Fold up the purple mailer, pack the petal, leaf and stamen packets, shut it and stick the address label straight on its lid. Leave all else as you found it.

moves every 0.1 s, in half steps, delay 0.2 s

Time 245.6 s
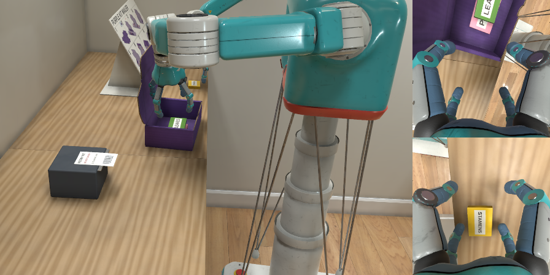C526 R496645666501597474428519567086t500450623i550500623m500549624r451500623e556559700 L485618540511596526535472589092t500553623i554500624m500447623r447500623e502554456

R502504499 L492494463515418470500
R502502499 L496494478508450481500
R502500499 L499496493502482493500
hold
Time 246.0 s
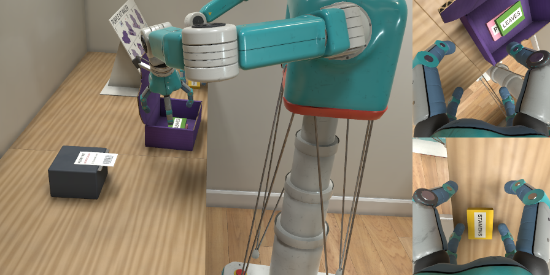C526 R496647665501597474428518567086t500450623i550500623m500549624r451500623e556560700 L483617532508590542471462588092t500553623i554500624m500447623r447500623e509555444

hold
R502498499 L495496484506466482500
R502502499 L485496468514430463500
L480496465514418453500
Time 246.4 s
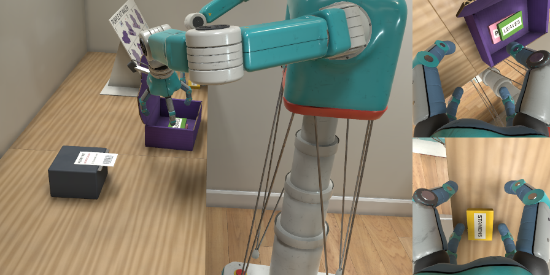C526 R496647665501597474428518567086t500450623i550500623m500549624r451500623e556560700 L483616532508590544465462585092t500553623i554500624m500447623r447500623e510555443

R502502499 L478498469513420449500
R502502499 L473498473514422446500e518504481
R502502499 L471500472513424442500e513506487
R502502499 L469500473513426436500e510506490
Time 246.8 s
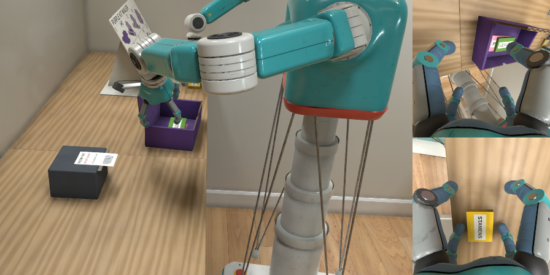C526 R496648665501597474428518567086t500450623i550500623m500549624r451500623e555561700 L478616525509581558412478543092t500553623i554500624m500447623r447500623e516557436

L470500475512430435500e506512495
R501500502 L469498476511434433500e505512496
R500502500 L470498478511438433500
R502504499 L477500480508450443500
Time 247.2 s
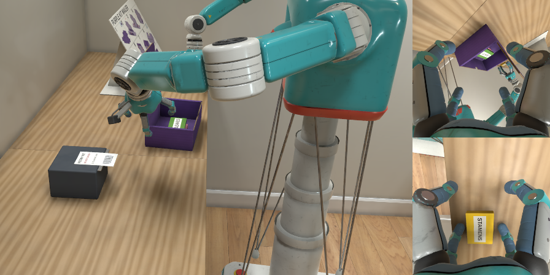C526 R496649665500597474428518567086t500450623i550500623m500549623r451500623e555561699 L471616520510570570403524490092t500553623i554500624m500447623r447500623e517558435

R503504498m500501500 L483498485505466458500
L492500493503482478500
hold
hold
